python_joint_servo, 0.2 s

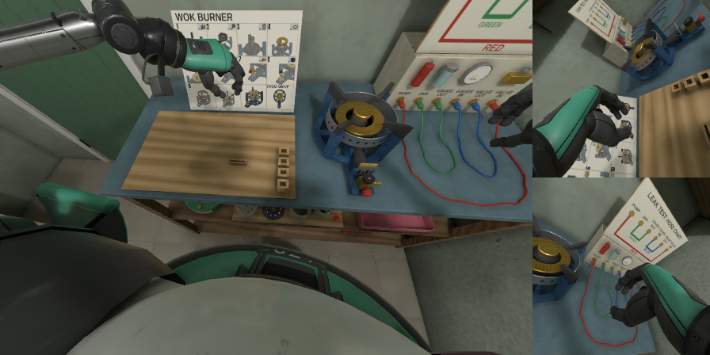R joints 55 105 -49 143 47 -56 68, 426 -336 257, 28 -10 -95, 95 -14 29, 29, tips 15 25 124, 24 69 126, 6 69 125, -10 40 66, -21 39 59. L joints 108 83 -105 127 86 -38 -14, 465 212 222, 32 0 -95, -55 81 -18, 20, tips 14 -29 124, 24 -65 126, 6 -64 125, -10 -40 66, -22 -39 59. Torso joints 277. Base. Head 14 57. Camera 103 17 512, 45 13 -88, 24 -97 -2
right.servo_j([0.962, 1.839, -0.854, 2.498, 0.817, -0.983, 1.181])
right.gripper.move(0.029)
right.move_thumb(0.015, 0.025, 0.124)
right.move_index(0.024, 0.069, 0.126)
right.move_middle(0.006, 0.069, 0.125)
right.move_ring(-0.010, 0.040, 0.066)
right.move_little(-0.021, 0.039, 0.059)
left.servo_j([1.890, 1.452, -1.825, 2.208, 1.505, -0.670, -0.251])
left.gripper.move(0.020)
left.move_thumb(0.014, -0.029, 0.124)
left.move_index(0.024, -0.065, 0.126)
left.move_middle(0.006, -0.064, 0.125)
left.move_ring(-0.010, -0.040, 0.066)
left.move_little(-0.022, -0.039, 0.059)
torso.move(0.277)
base.move(0.000, 0.000, 0.000)
head.move(0.248, 0.998)

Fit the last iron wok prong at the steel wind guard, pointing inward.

right.servo_j([0.962, 1.838, -0.852, 2.496, 0.820, -0.987, 1.181])
left.servo_j([1.891, 1.454, -1.824, 2.211, 1.504, -0.671, -0.251])
left.move_middle(0.006, -0.065, 0.125)
left.move_ring(-0.010, -0.041, 0.066)
left.move_little(-0.021, -0.039, 0.059)
base.move(0.000, 0.000, -0.001)
